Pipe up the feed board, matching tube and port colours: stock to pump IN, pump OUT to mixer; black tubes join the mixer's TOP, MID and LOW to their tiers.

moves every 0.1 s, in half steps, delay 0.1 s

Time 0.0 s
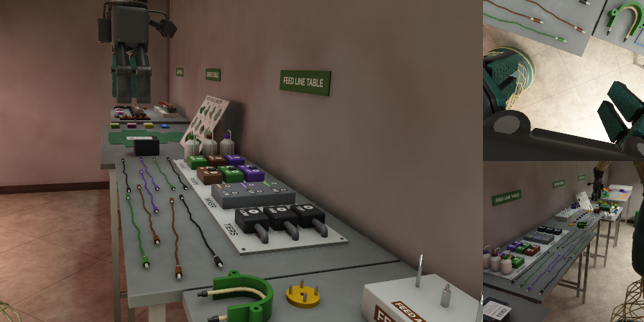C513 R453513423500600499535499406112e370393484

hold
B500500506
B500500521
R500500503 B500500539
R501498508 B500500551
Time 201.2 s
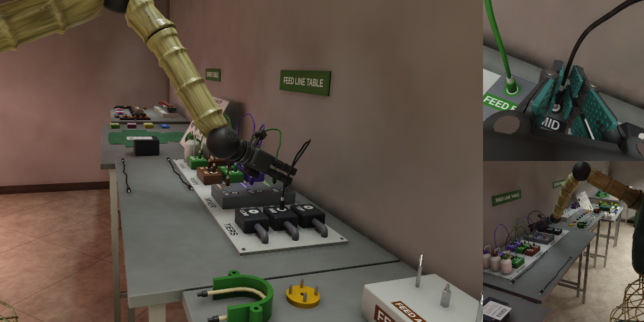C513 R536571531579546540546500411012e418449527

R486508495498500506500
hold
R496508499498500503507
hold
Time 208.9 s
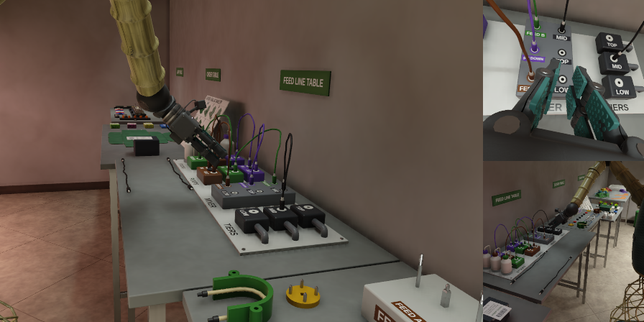C513 R483556522572570503504500400020e431429440

R458510598499530519500e504498624
R462510601502530518500
R463512599504528518500
R463512599504528518500
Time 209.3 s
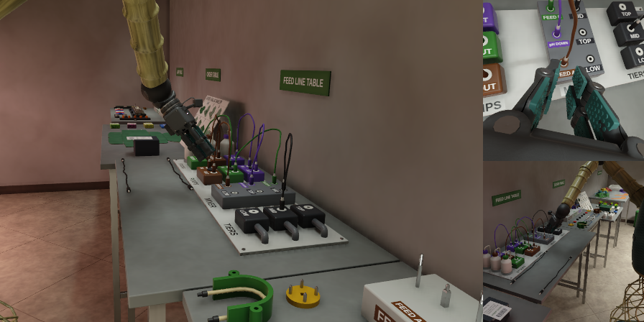C513 R474558544560579488480500402020e432430466

R463512599504528518500
R463512599505528516500
R463512599507528515500
R464512597508528516500
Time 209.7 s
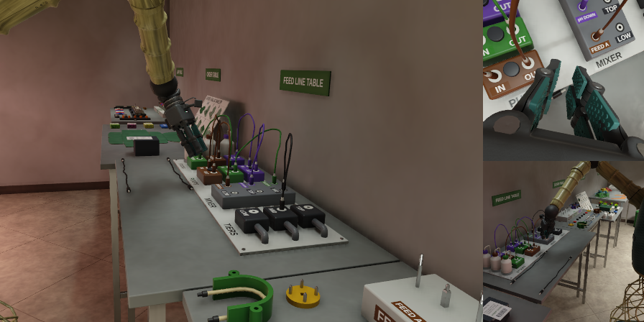C513 R466561566546587479460499409020e433437485

R462512596511528515500
R462512596509528514500
R461512598509528514500
R460514597512526514500
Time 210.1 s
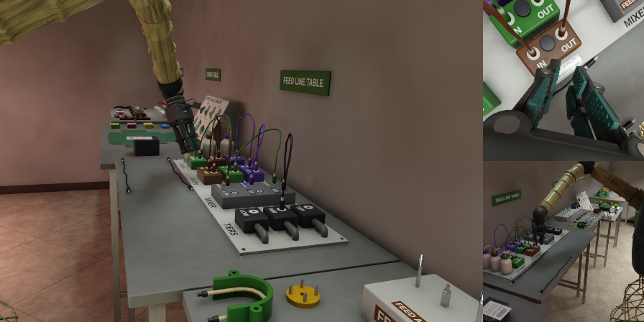C513 R457564588530592477440499420020e433447501

R460514597513528512500
R460512597513528512500
R460512597515528511500
R460514597516528509500
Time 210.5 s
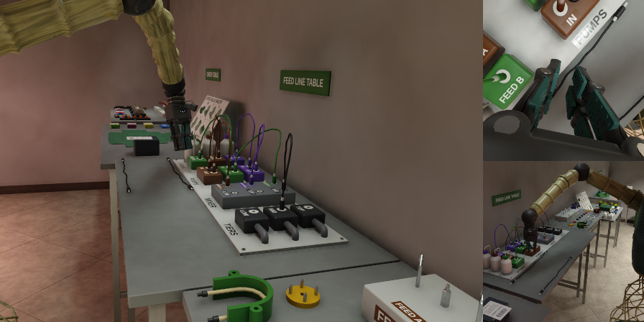C513 R448567609516597480425499434020e431457515

R458514596516528509500
R458514596516528509500
R460512597517526507500
R459516594515526506500e472536556
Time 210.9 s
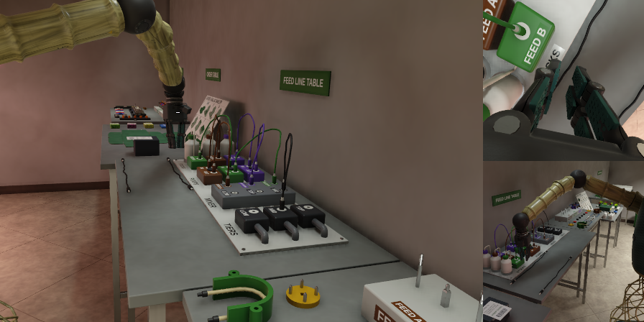C513 R439570631505599489412499452020e427467528

R461526588515526506500e470534552
R467538573515522503500e477538545
R483546544509512501500
R494544518506504499500
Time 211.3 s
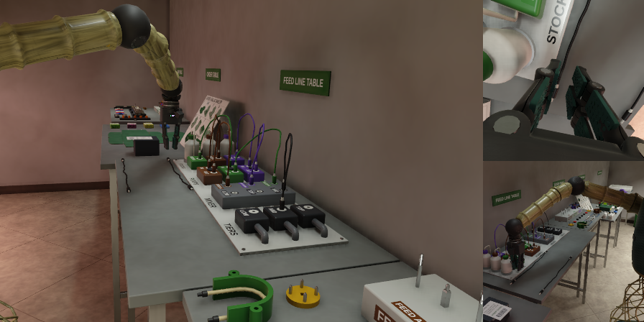C513 R431577648500600498405499468020e421476538

R499532504
R500516500
R501506498500500500500
hold
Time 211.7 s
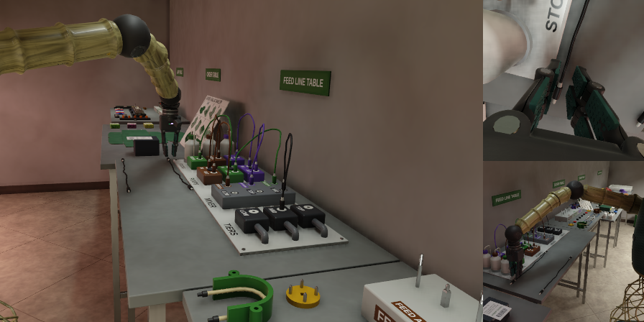C513 R431582650500600500405500469020e421479539

hold
hold
R496506509
R493512517500502500500
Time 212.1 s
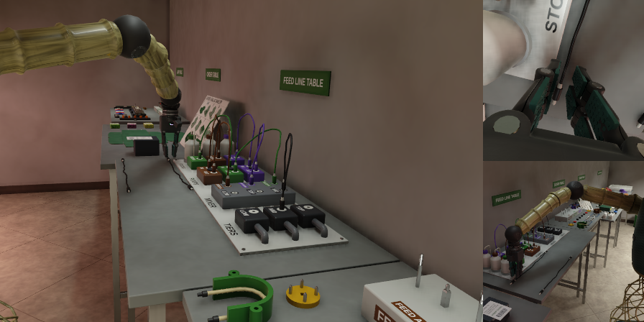C513 R431583650500600500405500469020e421479539

R494520515
R500520507501502498500
R499516502
R497510500
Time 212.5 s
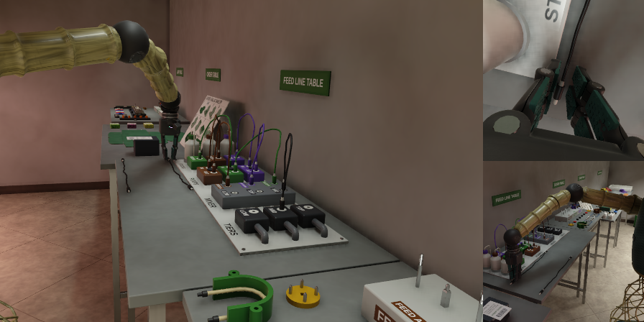C513 R430587652500600500404500471020e420483542

R491506499
R486502495
R482502494
R484500495
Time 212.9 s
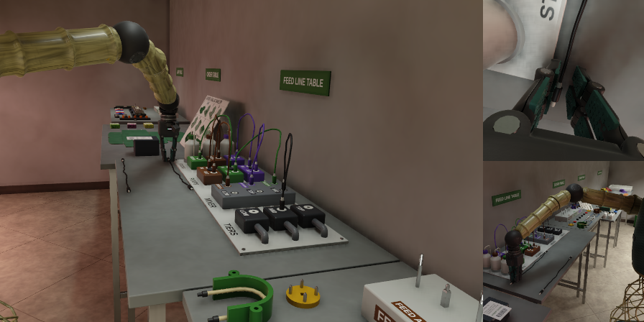C513 R428588652500600500404500471020e420482541

R491500499
R498504499
R500508500
R498510499
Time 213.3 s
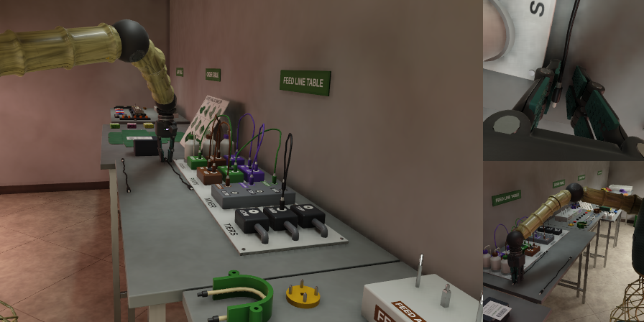C513 R426589651500600500404500471020e420482541

R498508499
hold
hold
R500502500499500502490
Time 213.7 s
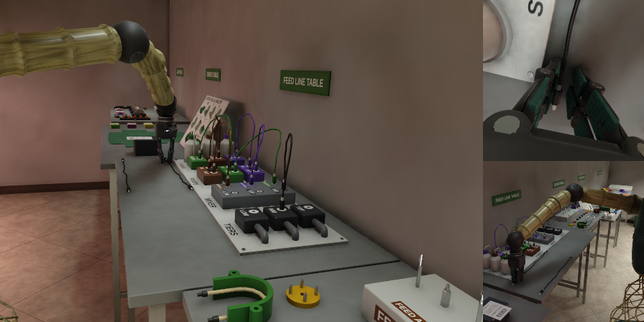C513 R426590651500600500404500471020e420482541

hold
hold
hold
hold
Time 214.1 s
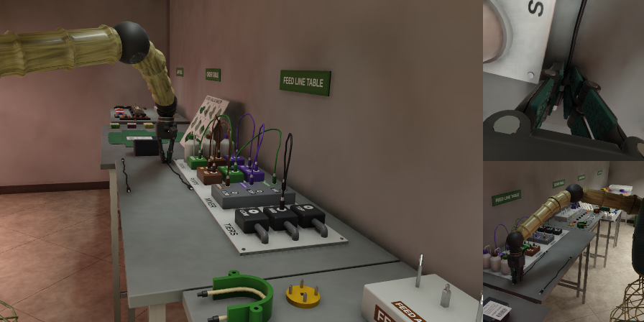C513 R426590651500600500404500471012e420483541

hold
R498488499
R502474494498498499500
R514458471495490496500
R528454441491482496500
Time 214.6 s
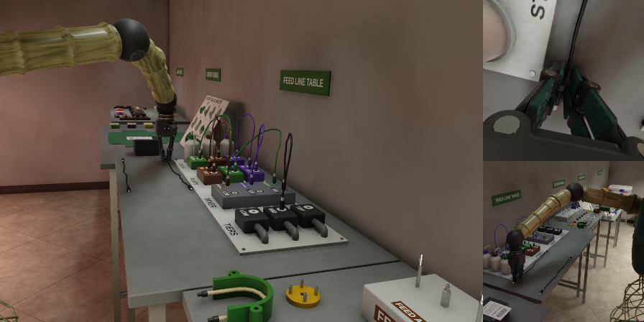C513 R427585649501600498405500467012e421478539

R539462419486476495500e524450453
R545474407485472494500e525450449
R546480402483470493500
R547482401484470491500
